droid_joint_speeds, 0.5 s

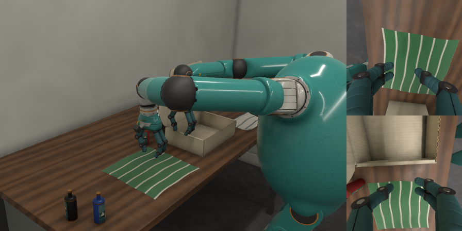R joints 93 11 -66 70 -101 95 78, 443 112 117, -2 -1 -100, -100 3 2, 44, tips 0 -31 146, 12 30 147, -12 30 147. L joints 84 86 -81 109 -81 74 41, 422 338 120, -3 -6 -100, 100 3 -3, 44, tips 0 31 146, 12 -30 147, -12 -30 147. Torso joints 474. Base. Camera -263 1205 704, 52 -76 -38, -82 -58 3

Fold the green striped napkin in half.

[0.07, -0.54, -0.08, -0.93, -0.07, -0.26, -0.30, 0.65, 0.000, 0.000, 0.000, 0.000, 0.000, 0.000, 0.000, 0.000, 0.000, -0.16, -0.19, -0.07, -0.54, -0.11, -0.10, -0.53, 0.65, 0.000, 0.000, 0.000, 0.000, 0.000, 0.000, 0.000, 0.000, 0.000, -0.001, 0.000, 0.000, 0.000]
